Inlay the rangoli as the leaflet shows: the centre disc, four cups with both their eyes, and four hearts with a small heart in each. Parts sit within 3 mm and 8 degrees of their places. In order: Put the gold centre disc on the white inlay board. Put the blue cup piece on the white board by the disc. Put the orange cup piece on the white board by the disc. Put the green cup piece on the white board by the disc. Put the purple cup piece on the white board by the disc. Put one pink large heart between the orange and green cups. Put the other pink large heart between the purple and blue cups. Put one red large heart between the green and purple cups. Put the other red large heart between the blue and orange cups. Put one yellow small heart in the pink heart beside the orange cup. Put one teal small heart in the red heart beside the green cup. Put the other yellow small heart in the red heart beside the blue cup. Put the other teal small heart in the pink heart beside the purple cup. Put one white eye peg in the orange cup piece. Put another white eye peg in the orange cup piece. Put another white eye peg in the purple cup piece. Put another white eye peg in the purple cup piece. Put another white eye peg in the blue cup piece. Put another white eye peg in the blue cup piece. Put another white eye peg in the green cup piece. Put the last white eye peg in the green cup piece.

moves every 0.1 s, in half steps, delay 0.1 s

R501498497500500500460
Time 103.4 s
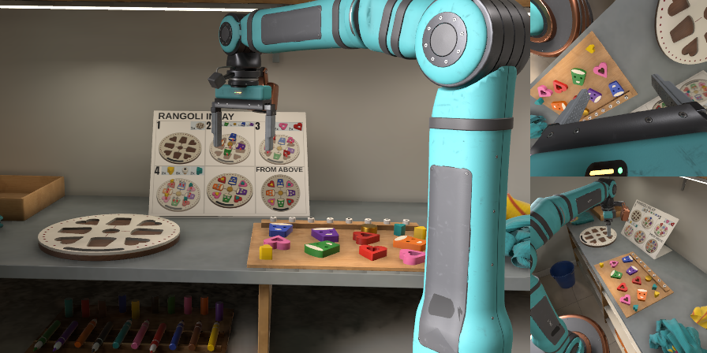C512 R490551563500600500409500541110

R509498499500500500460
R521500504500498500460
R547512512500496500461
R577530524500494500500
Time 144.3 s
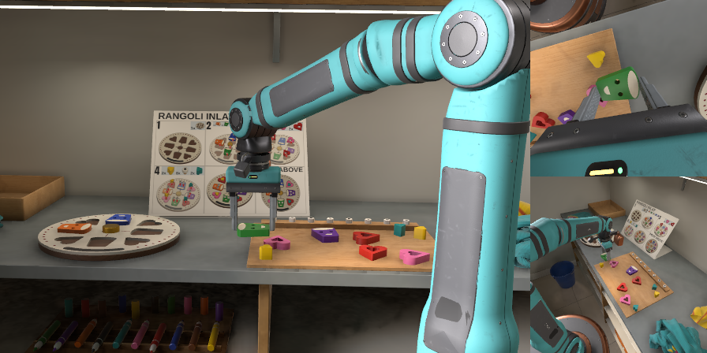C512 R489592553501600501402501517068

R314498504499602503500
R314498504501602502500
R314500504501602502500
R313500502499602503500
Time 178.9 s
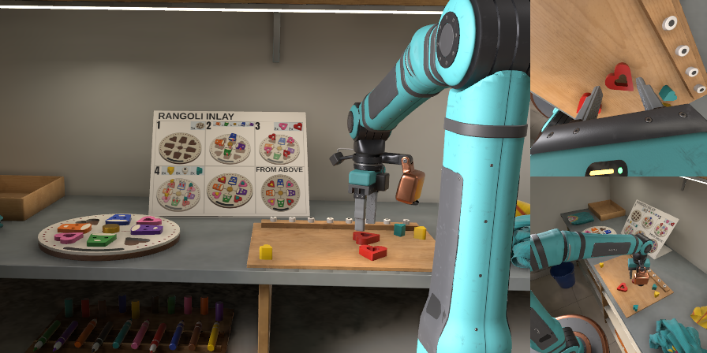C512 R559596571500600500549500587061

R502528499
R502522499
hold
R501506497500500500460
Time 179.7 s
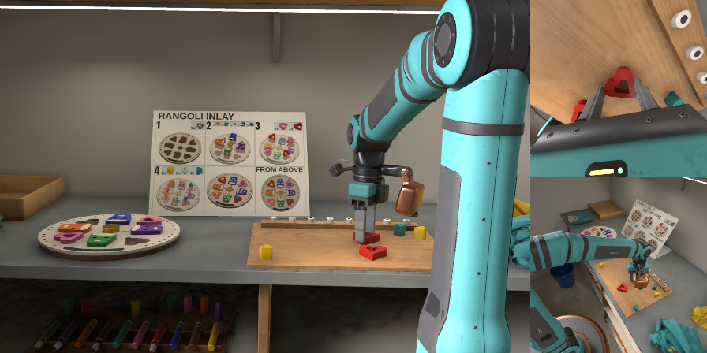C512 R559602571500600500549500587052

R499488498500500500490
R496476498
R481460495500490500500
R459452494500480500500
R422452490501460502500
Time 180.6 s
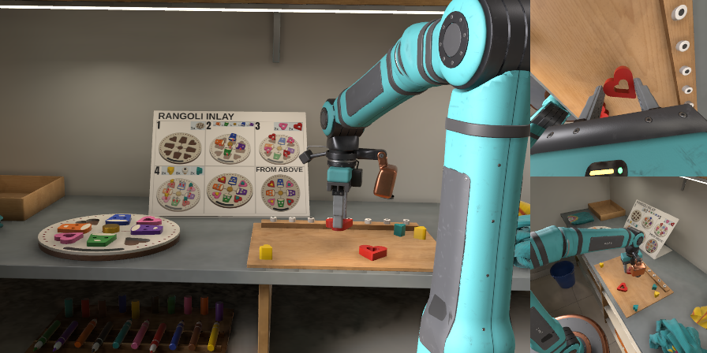C512 R541593569501600500520499598052

R324498479498410501500
R324498479499410503500
R324498479499410503500
R324498479499410503500
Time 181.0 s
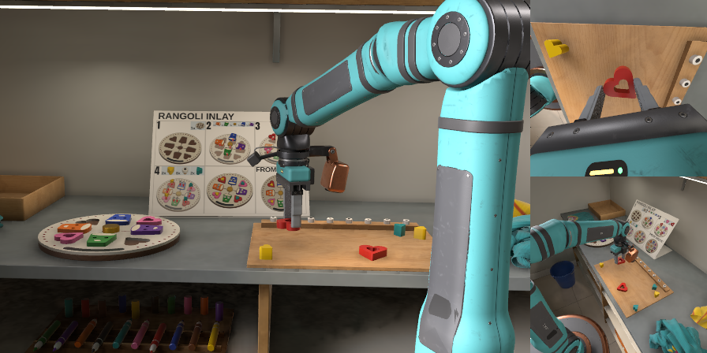C512 R511593566501600500466500594052

R324498479499410503500
R324498479499410503500
R324498479499410503500
R324498479499410503500
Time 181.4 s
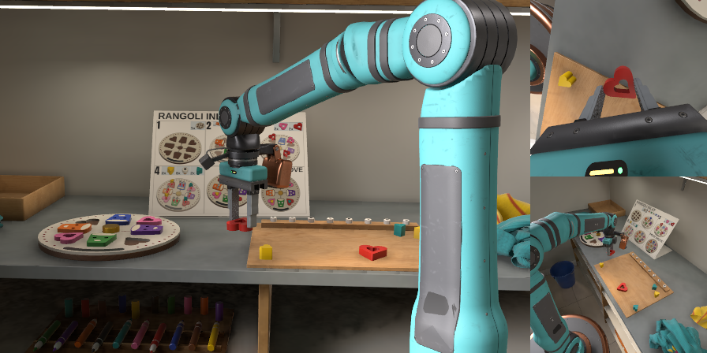C512 R484593563501600500426501568052

R324500479499410503500
R324502479499410503500
R325506480499412503500
R337510480501418502500
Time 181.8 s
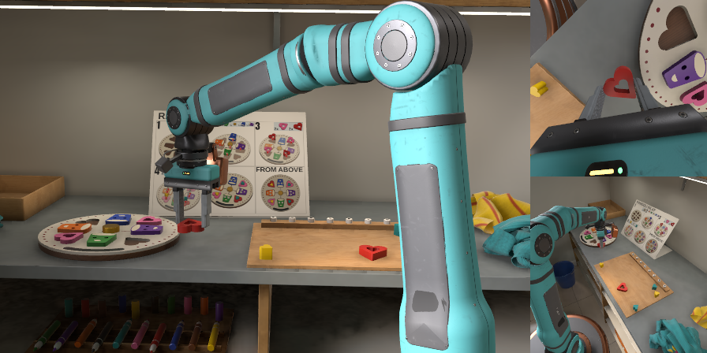C512 R460593561501600500405501531052

R355512484501426502500
R387510486501442502500
R422508490499458503500
R455504494
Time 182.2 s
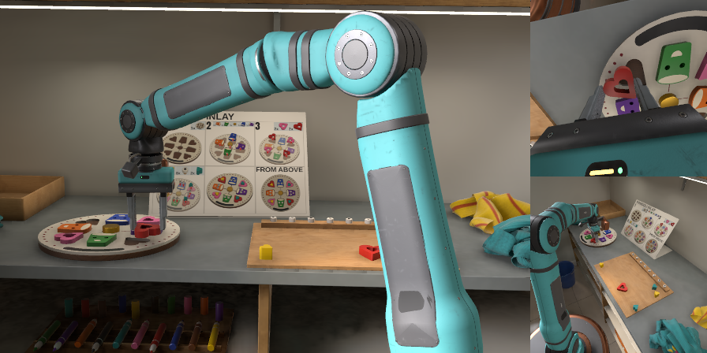C512 R437595558501600500400501491052

hold
hold
hold
hold
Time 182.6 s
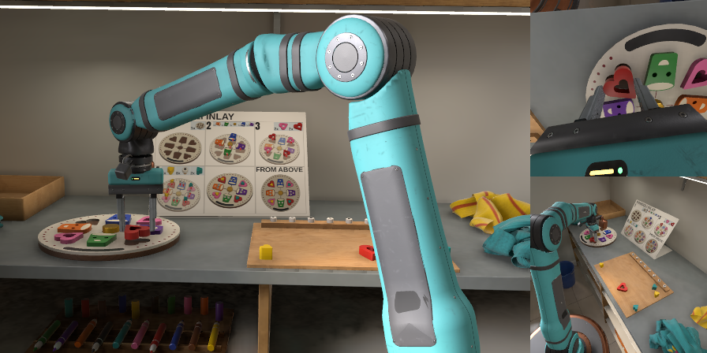C512 R434595558500600500401500486052

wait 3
R501504497500498500500
R501510497
R501516497
R501518497
R501518497
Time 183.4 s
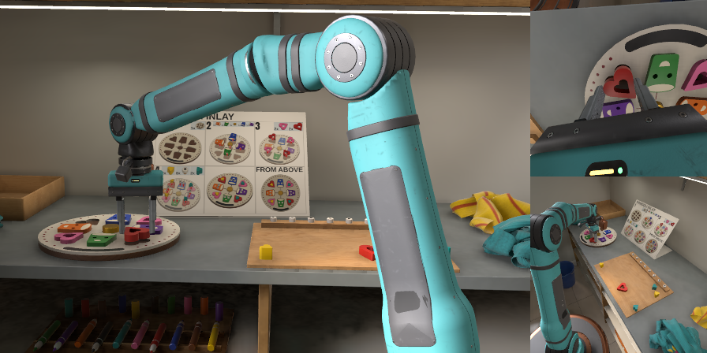C512 R434597558500600500401500485052

R501516497
R501512497
hold
hold
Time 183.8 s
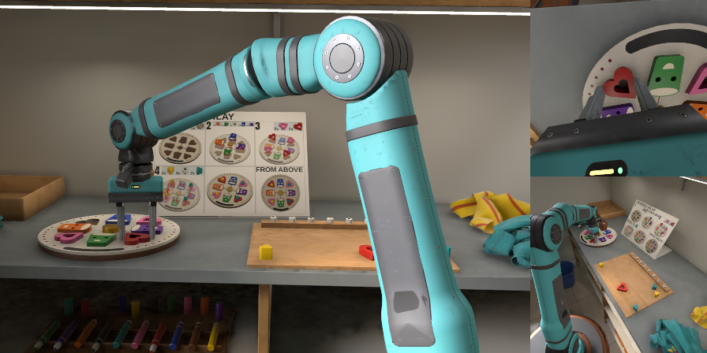C512 R434600558500600500401500485052

hold
R501500497502500499510
R501500497502500499509
hold
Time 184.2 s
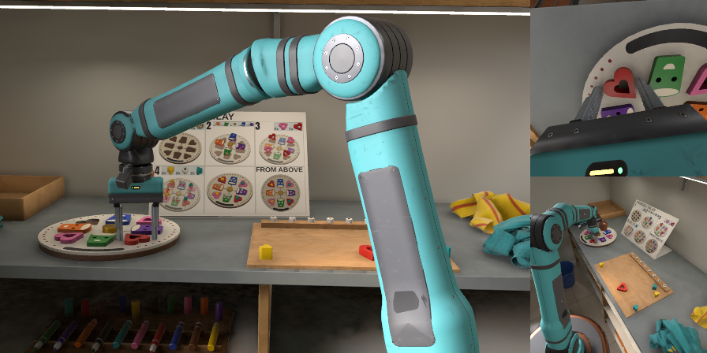C512 R434600558500600500401500486060

hold
R502492499
R500482500
R504470500
R512458497
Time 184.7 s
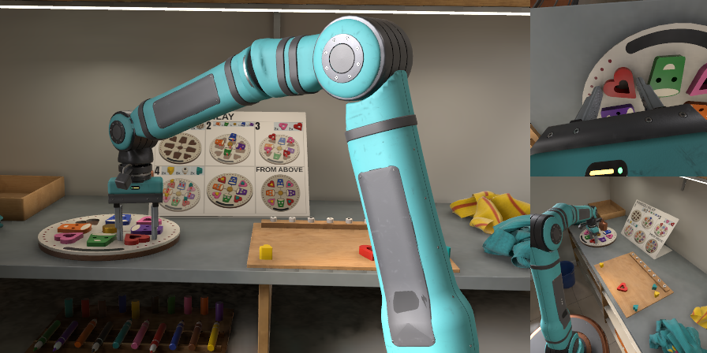C512 R434599558500600500401500486061

R535458493500498500500
R567464491500496500500
R605474489500494500500
R639484487500492500500
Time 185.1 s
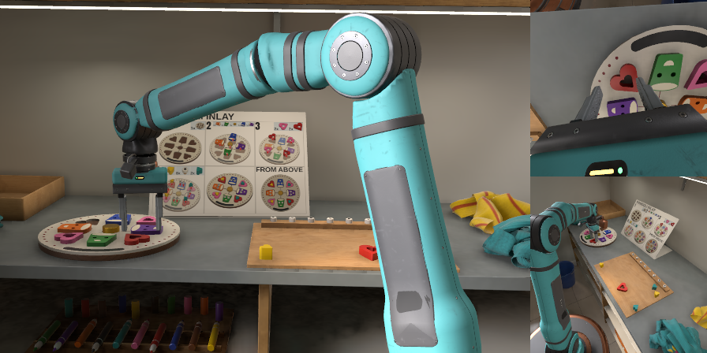C512 R438594558500600500401500485061

R665492483500490500500
R678496483500490500500
R684496481500488500500
R686498480502488499500
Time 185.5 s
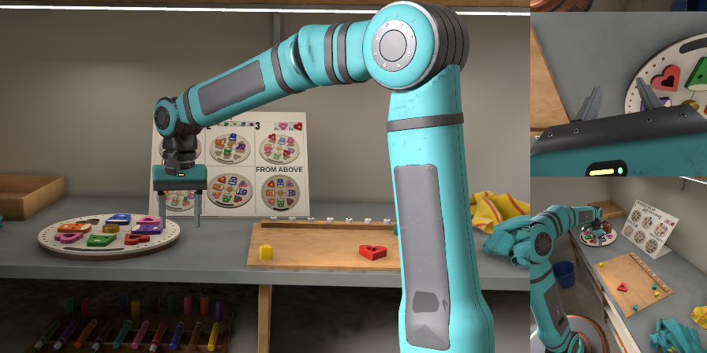C512 R464593556499600500402499479061

R686498480502488499500
R687498482501490497500
R687498482501490497500
R687498482501490497500
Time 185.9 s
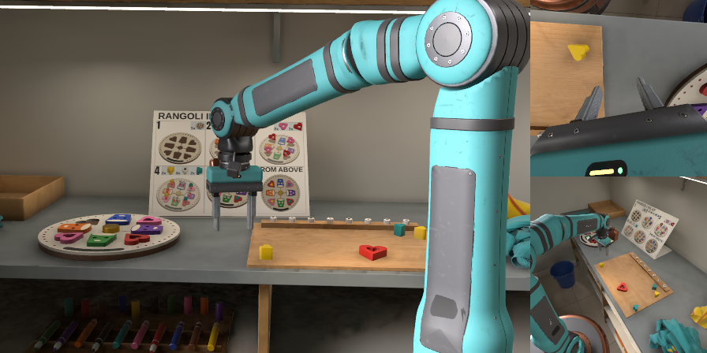C512 R493593553499600500404499474061

R689498481501488497500
R689498481502488499500
R689498481501488497500
R687502482501490497500
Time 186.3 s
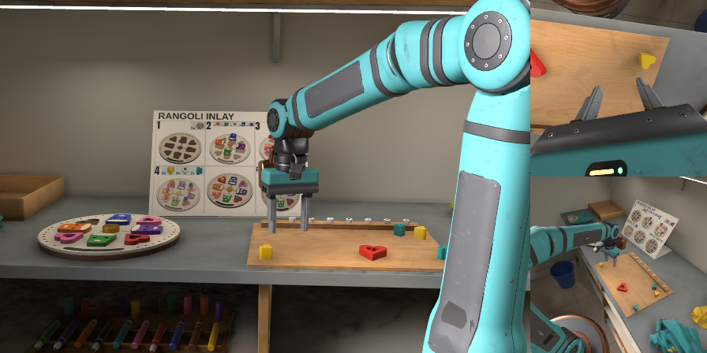C512 R522593551499600500405499468061

R680504481501490497500
R667510484501490497500
R638510485501492497500
R603508490501494497500
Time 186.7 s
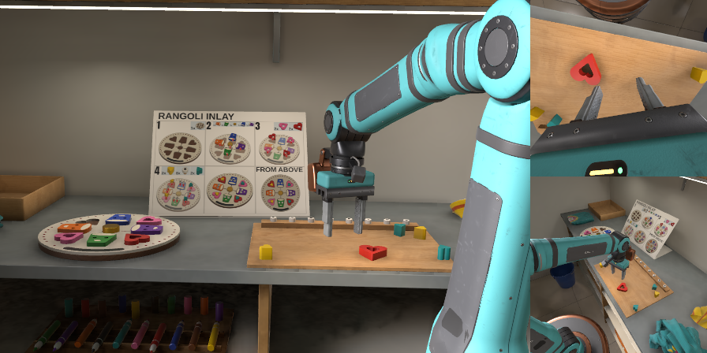C512 R549594548499600500407499463061

R566504493
hold
R515498498499498498500
hold
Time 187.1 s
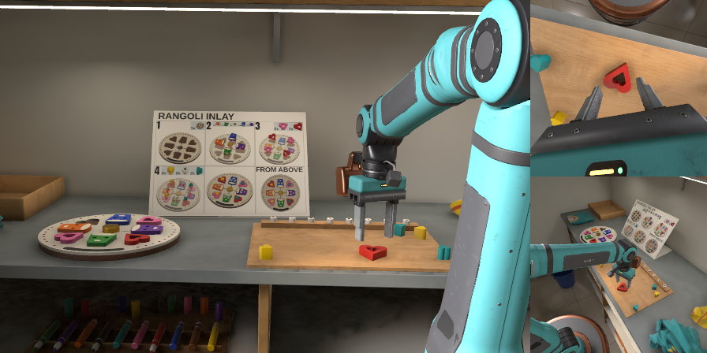C512 R560595547499600500408500461061

hold
hold
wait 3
R499510498
R499520498
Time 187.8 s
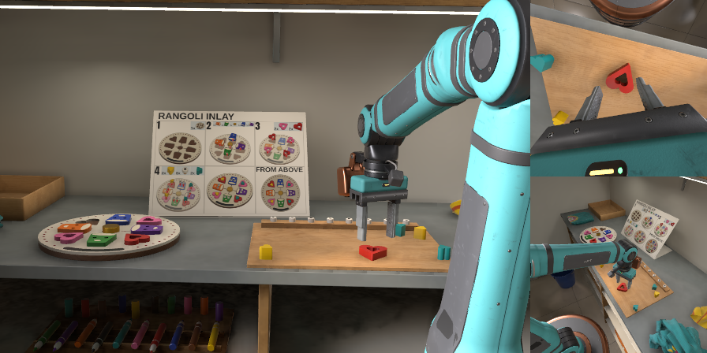C512 R560595547500600500408500460061

R499530498
R499534498
R499530498
R499524498
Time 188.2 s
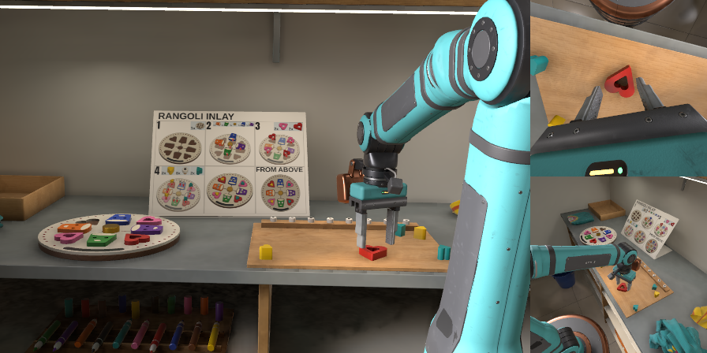C512 R560600547500600500408500460061

hold
R500506500502500499460
R500502500502500499460
R502500499500500500460
